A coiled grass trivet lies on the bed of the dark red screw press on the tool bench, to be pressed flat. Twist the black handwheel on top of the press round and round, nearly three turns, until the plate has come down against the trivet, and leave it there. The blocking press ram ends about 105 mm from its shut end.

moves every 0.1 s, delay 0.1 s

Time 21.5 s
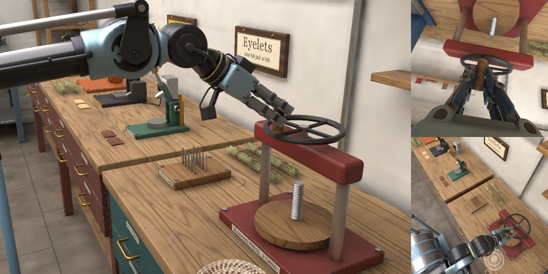C520 R537564464576558531462501592024

hold
hold
hold
hold
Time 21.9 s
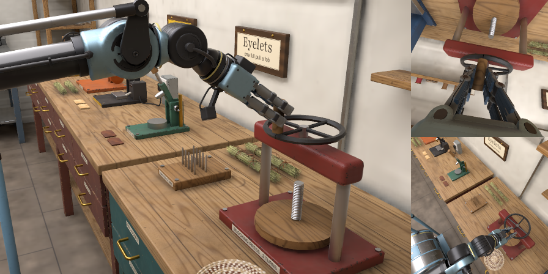C520 R537564464576558531462501592024

hold
R499499501500500500518
hold
hold
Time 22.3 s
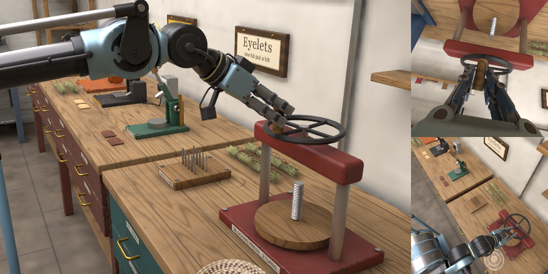C520 R537564464576558531462501592041

hold
R499500502500500500528
R495497500500500501500
R489492497
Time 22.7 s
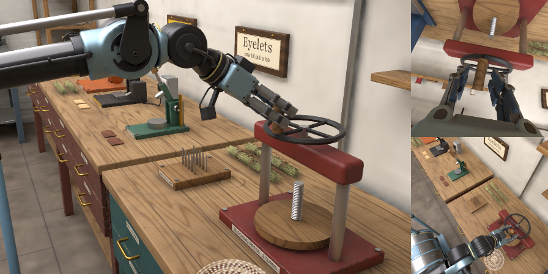C520 R536563464575558531462500592069

R480485493
R469478489
R462472487499500500500
R461471487
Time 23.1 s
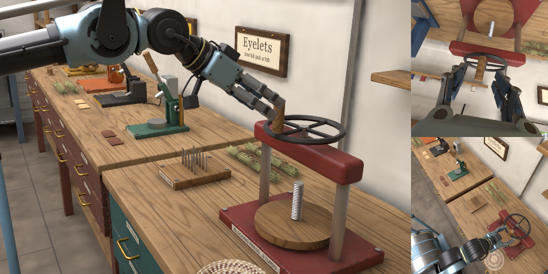C520 R525555458575558531462501592070

R467476489
R476483493
R487490497
R494495500
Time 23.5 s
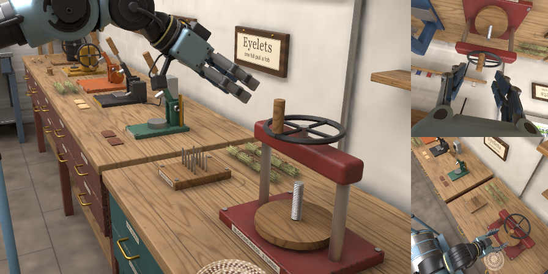C520 R514546454575559530462501592070

hold
hold
hold
hold
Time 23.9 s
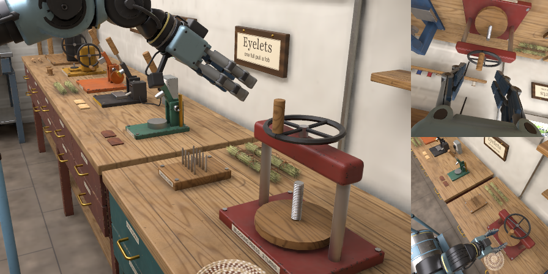C520 R514546454575559530462501592070

hold
R499500504
hold
hold
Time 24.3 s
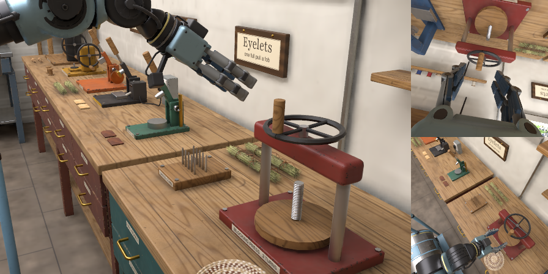C520 R514546454575559530462501592070

hold
hold
hold
hold
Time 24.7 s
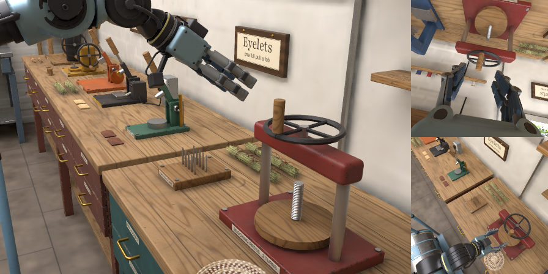C520 R514546454575559530462501592070

hold
hold
hold
hold
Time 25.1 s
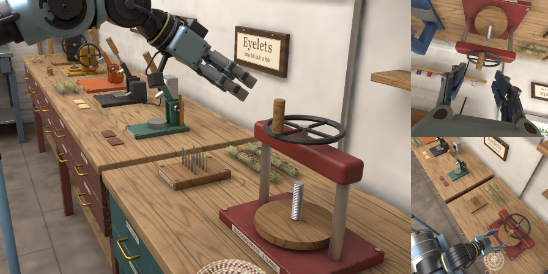C520 R514546454575559530462501592070

hold
hold
hold
hold
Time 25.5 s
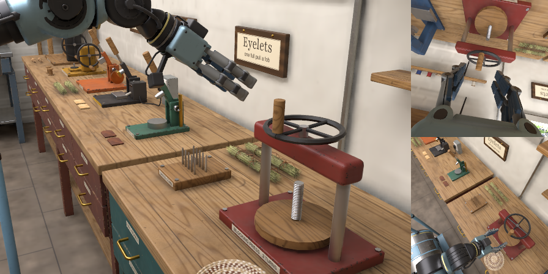C520 R514546454575559530462501592070

done
